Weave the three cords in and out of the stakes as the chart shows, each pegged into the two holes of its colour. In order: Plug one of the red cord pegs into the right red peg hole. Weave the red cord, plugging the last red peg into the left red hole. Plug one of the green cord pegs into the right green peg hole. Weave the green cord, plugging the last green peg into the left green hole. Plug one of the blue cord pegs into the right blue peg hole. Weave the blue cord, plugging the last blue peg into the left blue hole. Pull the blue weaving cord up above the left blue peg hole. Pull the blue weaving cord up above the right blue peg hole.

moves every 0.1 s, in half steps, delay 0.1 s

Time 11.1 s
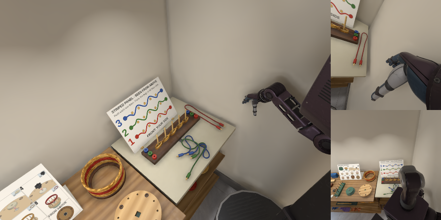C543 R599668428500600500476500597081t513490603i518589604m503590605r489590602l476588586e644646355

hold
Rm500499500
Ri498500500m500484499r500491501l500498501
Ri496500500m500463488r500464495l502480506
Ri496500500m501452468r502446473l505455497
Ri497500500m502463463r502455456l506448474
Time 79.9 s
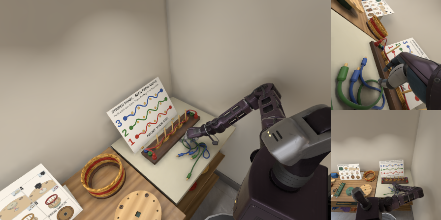C543 R517707406469594513405469499012t513522604i513556605m505536562r491534555l482533550e605633411

R513514404412540496500
R510514410417536496500
R510514417424534497500
R507512435440526497500m499500500
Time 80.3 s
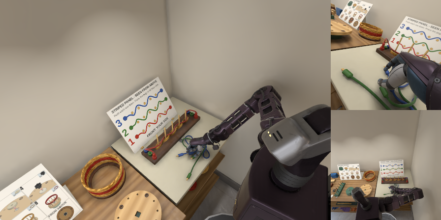C543 R520710386469588465410484540014t513521604i513559605m506536562r492534556l483533550e606637410

R506508455460518498500
R502504478480510499500
R499500492493504499500
hold
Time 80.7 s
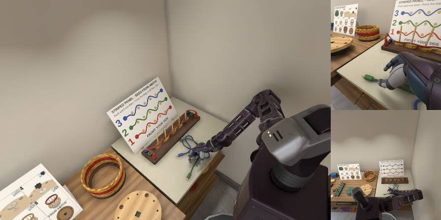C543 R521711376464575445416500555015t513520604i513559605m505536562r492534556l483533550e606641409

R498500499
hold
hold
R492508488
R485516474500498500500e475516505
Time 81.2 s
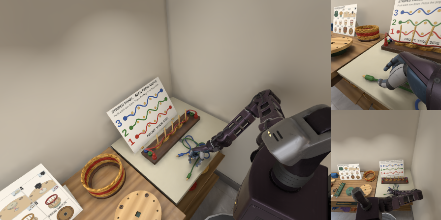C543 R521711375464575444416500555015t513520604i513559605m505536562r492534556l483533550e606641409

R475528461
R472534458500498500500
R477538462500498500500
R482534472
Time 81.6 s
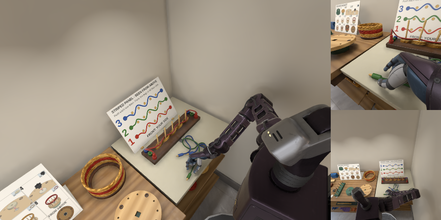C543 R516717368464574443416500554015t513520604i513559605m505536562r492534556l483533550e599646410

R490526484
R494516492
R497508497
hold
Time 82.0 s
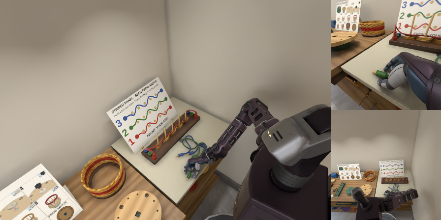C543 R514722366464574443415500553015t514520604i513559605m505536562r492534556l483533550e596652409

Rt499505499i500495499r500500499
Rt500514497i501488497m500500498r500500497l500500498
Rt501521494i503480494m500500497
R501502498500500500500t501521493i503480493
Rt501520493i503482493m500500497r500500498l501500498
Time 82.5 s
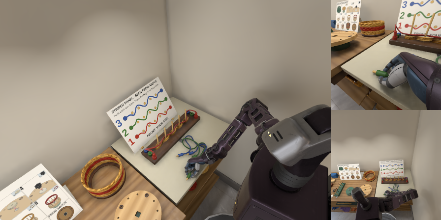C543 R514722366464574443415500553004t515528603i514552603m505536560r492534554l482533548e595652409

R498496499t500516494i501485494r500500498
R498492499t500514495i499487495m501500497r500500498l501500498
R498478499t500512496i496489496r500500498l500500498
R499458502498502499500t501507498i498493498m500500497r500500498
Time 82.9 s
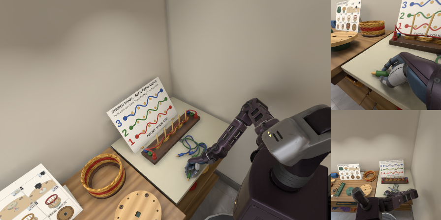C543 R514721366464574443415500553003t512529603i516551604m505536557r492533552l483533546e596652409

R497436510492508494500r500500498l500500498
R494416523483518486500m500500498r500500498l500501498
R492406538475526479500t501509498i501491498m500501498r500501498
R491402545467530475500t502512497i502489497
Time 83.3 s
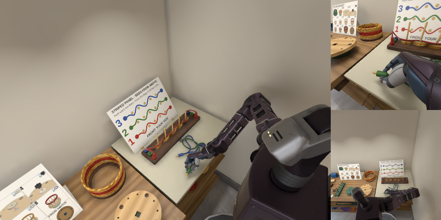C543 R514710368464573442419507558004t512528603i513552604m505536554r492533549l482533544e598644411

R491400548462530474500t502514495i502486495l500501499e523420506
R494396547465524476500t503517494i503484494m500501500r500501499
R496394546469516481500t503520492i504481492
R501384548475510489500t503522491i504479491l500501500
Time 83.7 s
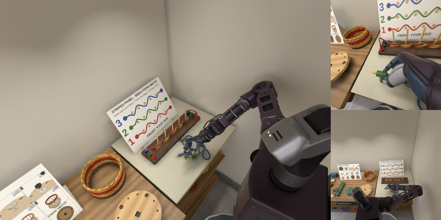C543 R513690377464565433434533568003t512529604i513552604m505537553r492534548l482534543e602629412

R505374554484504497500i501478490r499501499
R511366559493500505500t506521491
R514366561501498511500t509521491
R514366564511500517500
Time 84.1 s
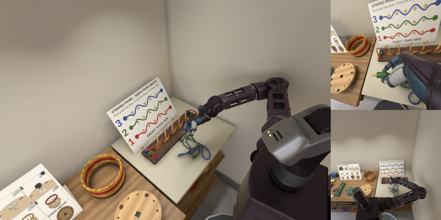C543 R514666388463558428439543566002t508530603i515551605m505538553r491535547l482535543e612624409

R513366566519502521500
R507366558522502524500
R500362550522502526500
R489360535524500528500
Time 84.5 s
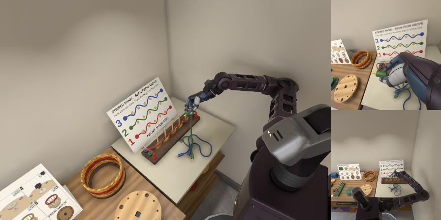C543 R516639402454560434435527571003t512529604i515551605m505538553r491535547l482535543e617623406

R481358523522496529500
R476356514521494531500
R471354510520492535500e465460510
R472360500519490537500
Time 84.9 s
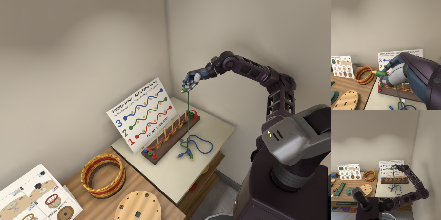C543 R513611408444559443430503572003t513529604i514551605m505538553r491535547l482535543e613618408

R472368487517488535500
R471388463514482533500
R469408437516476531500
R467426418514470530500
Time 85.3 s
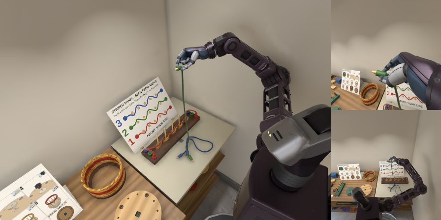C543 R507585406436552444426478564003t514529604i514551605m505538553r491535547l482535543e605610410

R468434408512468529500
R467440405512468529500
R465444408511466530500e455476504
R458448413510466532500
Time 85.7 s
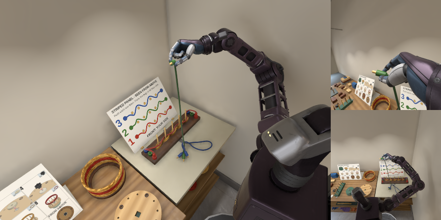C543 R501571389439545435421457545003t514529604i514551605m505538553r491535547l482535543e598605411

R452452421507468532500
R447458427506470534500
R447462432503472534500
R457470446503476528500
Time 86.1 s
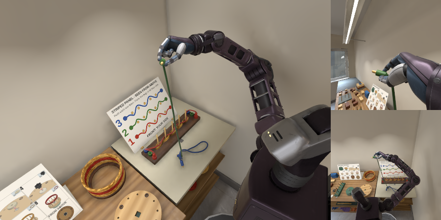C543 R493561372446537424425438524003t514529604i514551605m505538553r491535547l482535543e584601412

R471478460502482520500
R485488474501490511500
hold
R499498494500500503500t503522490i502480491r500501500
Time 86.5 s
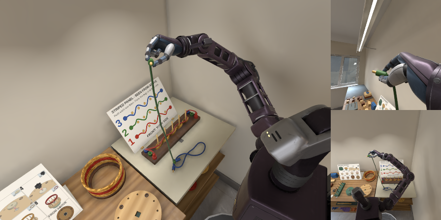C543 R486556364451530418432428514003t514529604i514551605m505538553r491535547l482535543e571603412

Rt502515494i501487495m500500499
Rt502509497i499492497
Ri496491497
Ri499492497
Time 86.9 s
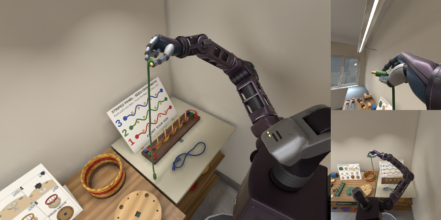C543 R486556364451530418433427514004t513528604i515552605m505538552r491536547l482535543e571603412

R501498496
hold
R499500494
hold
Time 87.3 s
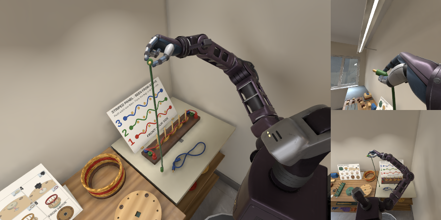C543 R486556364451530418433427514004t515528604i513552604m505538552r491536547l482535543e571603412

Rt499509497
hold
hold
hold
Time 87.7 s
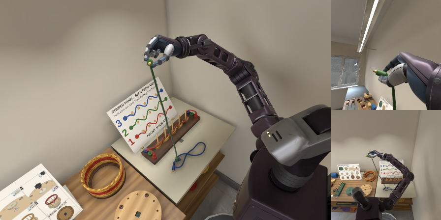C543 R486556364451530418433427514004t514528604i513552604m505538552r491536547l482535543e571603412

hold
hold
hold
hold
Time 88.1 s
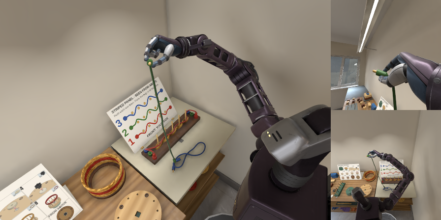C543 R486556364451530418433427514004t514528604i513552604m505538552r491536547l482535543e571603412

hold
hold
hold
hold
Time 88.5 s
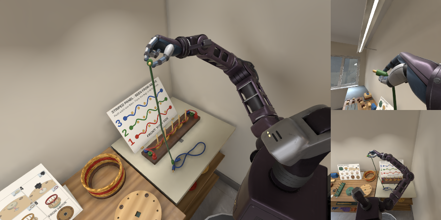C543 R486556364451530418433427514004t514528604i513552604m505538552r491536547l482535543e571603412

Rt499509497
hold
hold
hold
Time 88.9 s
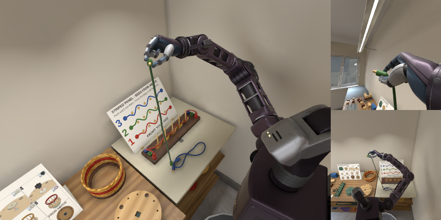C543 R486556364451530418433427514004t513528604i513552604m505538552r491536547l482535543e571603412

hold
hold
hold
hold
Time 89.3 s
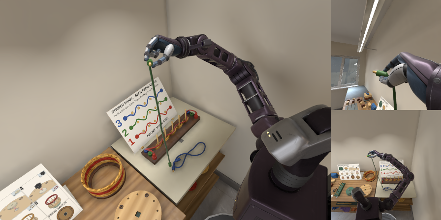C543 R486556364451530418433427514004t513528604i513552604m505538552r491536547l482535543e571603412

hold
hold
hold
hold
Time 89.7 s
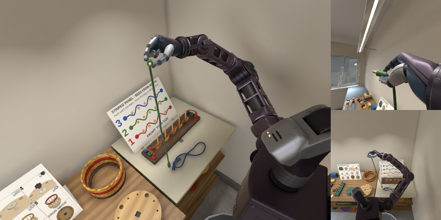C543 R486556364451530418433427514004t513528604i513552604m505538552r491536547l482535543e571603412

hold
hold
hold
hold
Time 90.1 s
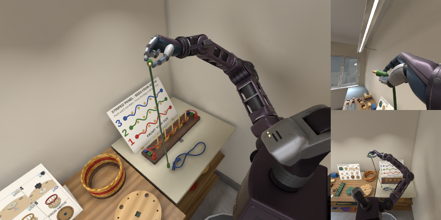C543 R486556364451530418433427514004t513528604i513552604m505538552r491536547l482535543e571603412

hold
hold
hold
hold
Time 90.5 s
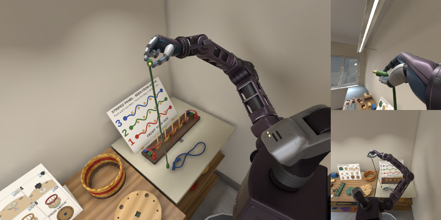C543 R486556364451530418433427514004t513528604i513552604m505538552r491536547l482535543e571603412

hold
hold
hold
hold
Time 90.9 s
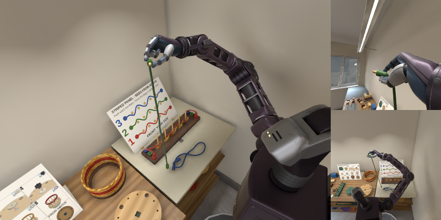C543 R486556364451530418433427514004t513528604i513552604m505538552r491536547l482535543e571603412

Rt499509497i502491497
hold
hold
hold
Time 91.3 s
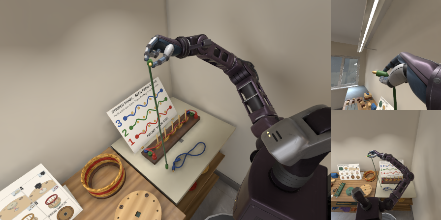C543 R486556364451530418433427514004t511528604i514552604m505538552r491536547l482535543e571603412

hold
hold
hold
Rt503509497
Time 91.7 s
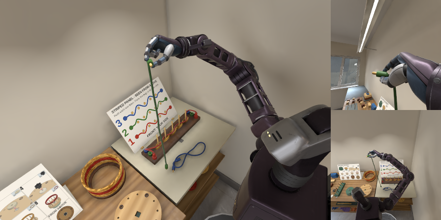C543 R486556364451530418433427514004t511528604i514552604m505538552r491536547l482535543e571603412

hold
hold
hold
hold
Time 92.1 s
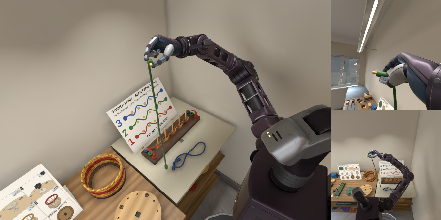C543 R486556364451530418433427514004t512528604i514552604m505538552r491536547l482535543e571603412

hold
hold
hold
hold
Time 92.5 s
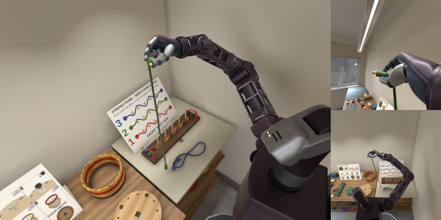C543 R486556364451530418433427514004t512528604i514552604m505538552r491536547l482535543e571603412

hold
hold
hold
hold
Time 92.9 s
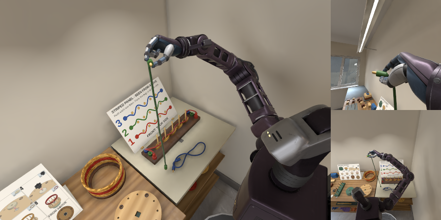C543 R486556364451530418433427514004t512528604i514552604m505538552r491536547l482535543e571603412

hold
R502498494
R504498493502498501500
R507498488503496503500
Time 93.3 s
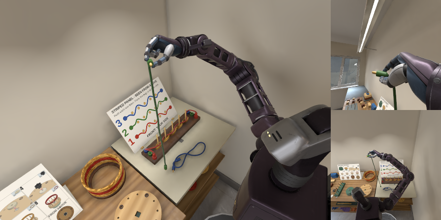C543 R486556363451530418433427514004t512528604i514552604m505538552r491536547l482535543e571603412

R508498484505494504500
R508498481505492507500
R510498479505490507500
R511498478505490507500t503510497i500492498
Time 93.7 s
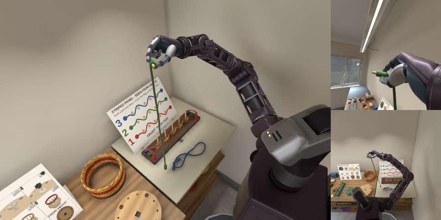C543 R488556361453530417435425509004t512528604i514552604m505538552r491536547l482535543e570604412

R512500479505492507500
R512500479506492508500
R512498479505492507500i501490497
R512498479505492507500
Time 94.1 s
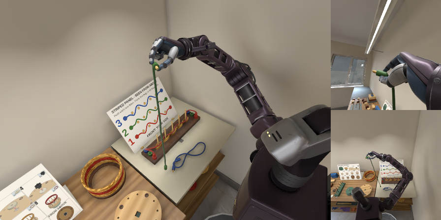C543 R490556358456531416438421503004t514528604i513552605m505538552r491536547l482535543e568606413

R512498479504492508500
R514500477505492509500
R512502479505492509500
R514508486505494512500
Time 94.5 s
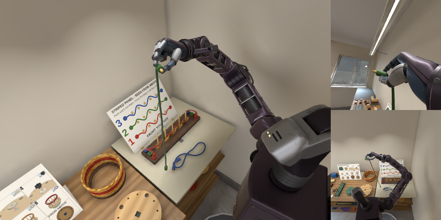C543 R493556354459531414443418497004t514528604i513552605m505538552r491536547l482535543e566608413

R515518494504496514500t500510497i502490497m500500501e495538506
R518536510507500516500e501556508
R521554525509504521500
R525572542514510524500t500511496i502489496
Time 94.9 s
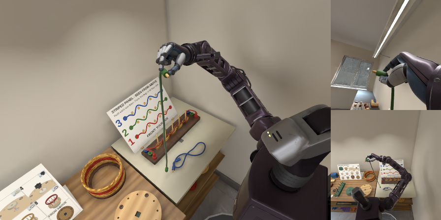C543 R496559353459530414451413493004t513528604i513552605m505538552r491536547l482535543e565615414

R529584553518514525500t501514495i502486495
R534592559525520521500t501516494i502484494e564586501
R537596565528524516500t502519493i503482493e579576496
R537600570535528508500t502521491i503479491
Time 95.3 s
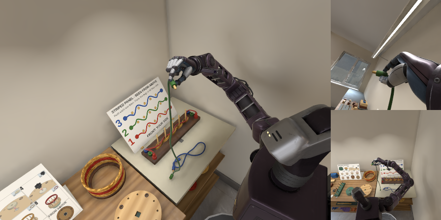C543 R501575364445532422464407487004t513529604i513552605m505538553r491536547l482535543e574631415

R536602572540528499500t502523490i503477490
R538604573545526490500t504523490
R538606573544526482500t507522490
R535608576546524473500t509522490e602462478
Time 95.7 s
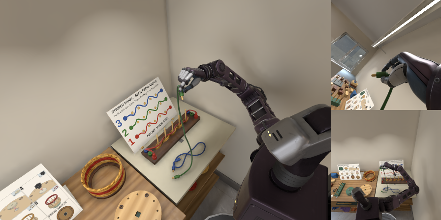C543 R508596380432548444462412471002t508530603i516550605m505538553r491536547l482535543e594639413

R534606575547522466500e583456478
R532606577546520460500e557464482
R531608575544522456500e538478485
R528610578543522455500e527490489
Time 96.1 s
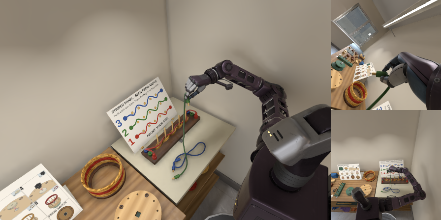C543 R515618396438574474441434454003t511529603i515551605m505538553r491536547l482535543e611633409

R528610576542524459500e515504492
R525612570542524462500e509522492
R522616560540524465500e508534491
R518622547538522470500e512546486
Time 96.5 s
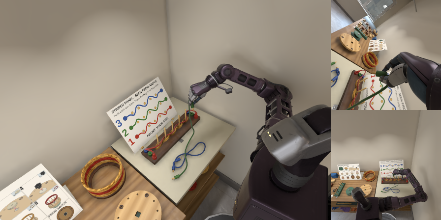C543 R522641413460591506419468451003t512529603i515551605m505538553r491536547l482535543e615634407

R517628533538518477500e514552480
R515628526535514480500e515550479
R514624524531512482500
R511614530527508481500t506523490
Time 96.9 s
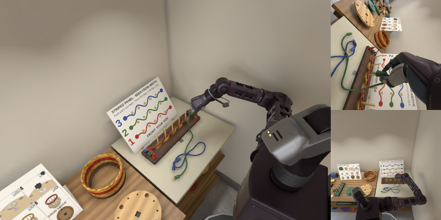C543 R526666422478592534410494457003t513529603i515551605m505538553r491536547l482535543e617643404

R512604539521504478500
R514582551518500479500
R518562562515500482500
R524540575514500486500
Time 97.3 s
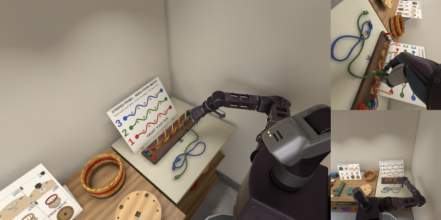C543 R529687430492587548409513461003t515529604i515551605m505538553r491536547l482535543e616646403

R523522582513498490500
R519502584515498497500
R513486578517496504500
R504472574521496515500
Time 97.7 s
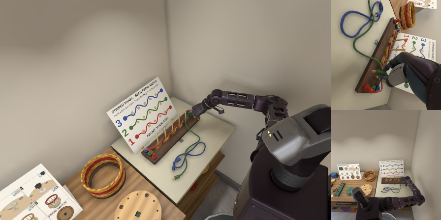C543 R534692447497583556411523462003t515529604i515551605m505538553r491536547l482535543e614647404

R496464570522496524500t501516494i501484493
R494476545516498518500t501509497i500491496
R497488519
R497496500503500503500t500509497i501491497
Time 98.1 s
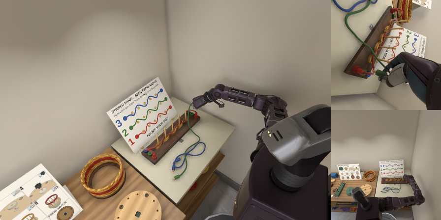C543 R534687460486574566409517462004t515528604i513551605m505538553r491536547l482535543e613647404

hold
hold
hold
hold
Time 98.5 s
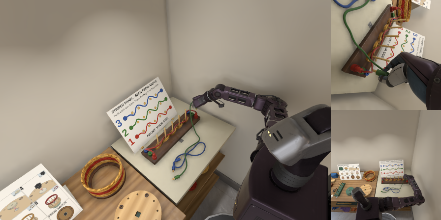C543 R533686461485573567409516462004t515528604i513552605m506538553r491536547l482535543e614648404

hold
R496494530508498515500t499509498i502489497
R496494561514496530500
R502510572516496531500
R509530557512498523500t500513495i502488495
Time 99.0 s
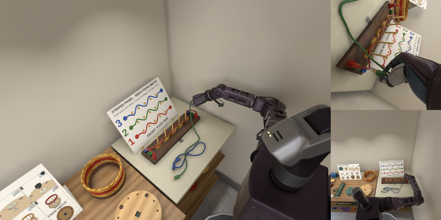C543 R533686467478569569408509461004t514528604i513551605m506538553r491536547l482535543e612651403

R509552533508496512500t500516494i502485494
R505564512505494504500t500513495i502488495
R497562495501486498500t500510497i501490497
R489550485500476500500
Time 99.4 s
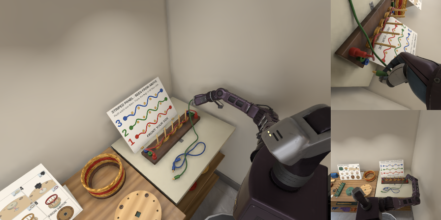C543 R534694475468562572409501459004t513528604i513551605m506538553r491536547l482535543e606662401

R484532479500470500500
R481518476500470500500
R485508480501478498500
R490502487500486500500
